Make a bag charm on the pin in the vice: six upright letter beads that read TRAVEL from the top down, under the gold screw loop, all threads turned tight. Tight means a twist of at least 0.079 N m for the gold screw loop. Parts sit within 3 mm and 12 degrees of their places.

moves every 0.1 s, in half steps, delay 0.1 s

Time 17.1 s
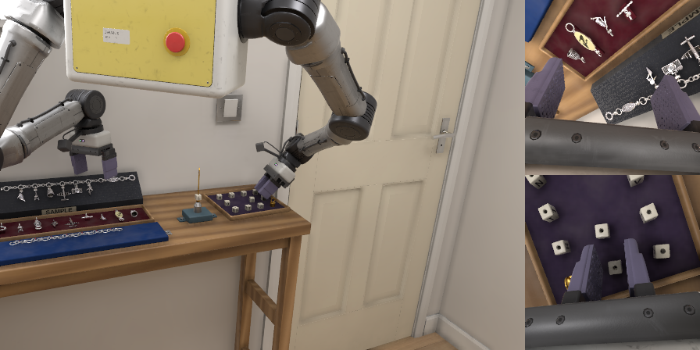C519 R511638610439577480468500595027e561560552 L402614560512599500413510547094e362583488

hold
hold
R500500500500500500483
hold
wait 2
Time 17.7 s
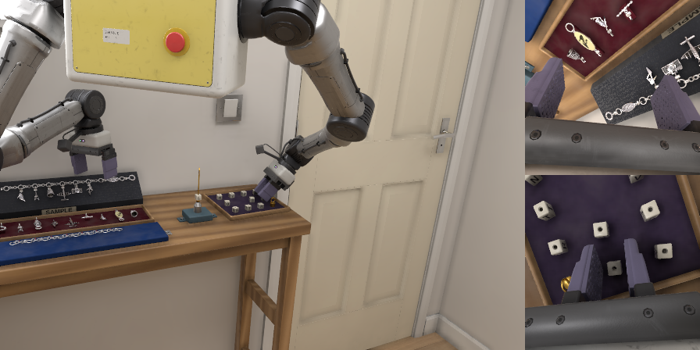C519 R511639610439577480468500595027e560561552 L402614560512599500413510547094e362583488

hold
hold
hold
hold
R500490500
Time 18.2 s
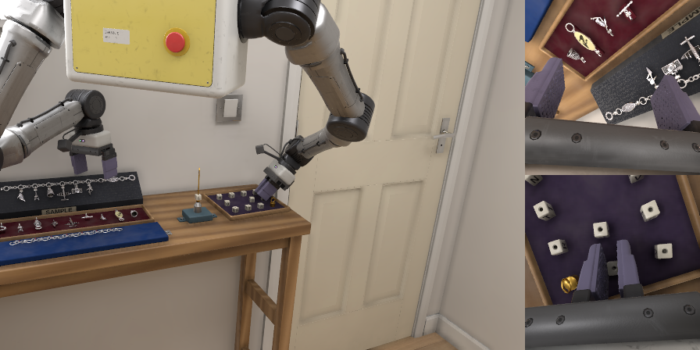C519 R511639610439577480468500595014e560561552 L402614560512599500413510547094e362583488

R497474500
R494452497
R486436488
R467432471499496501500
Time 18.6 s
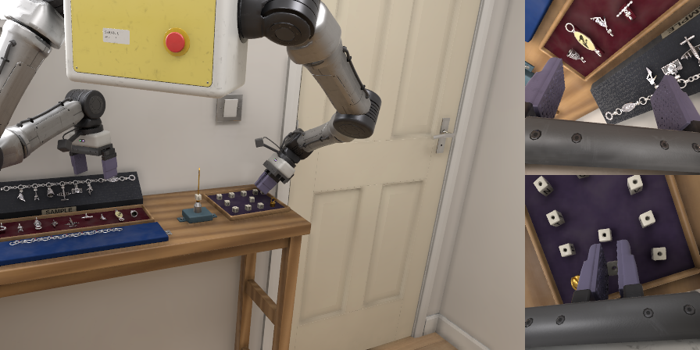C519 R510632609439577480468500595014e563559551 L402614560512599500413511547094e362583488

R448436453499494501500
R435442446499492501500
R432448443500492500500e520480498
R431450441500492500500
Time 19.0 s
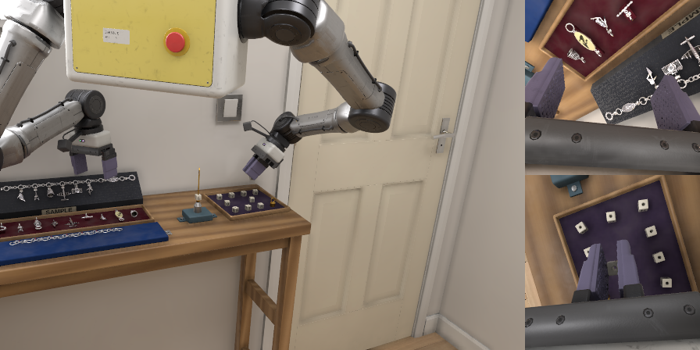C519 R497617598440577477464500593014e572553549 L402614560512599500413511547094e362583488

R432450443499492501500
R434450441499492501500
R431450441500492500500
R430454440500494500500
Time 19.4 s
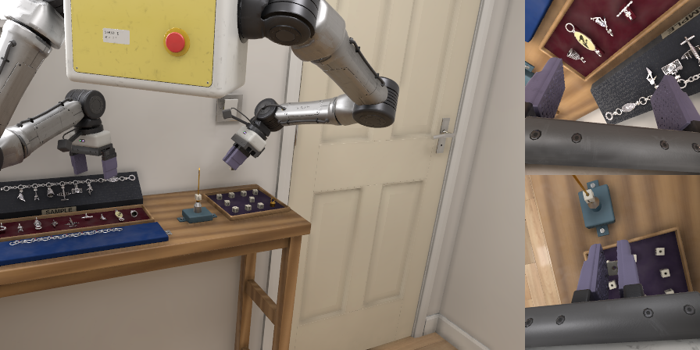C519 R485608587442577474459500591014e573551549 L402614560512599500413510547094e362583488

R430464440499494501500
R431478441499492501500
R438492449
R456500462500496500500
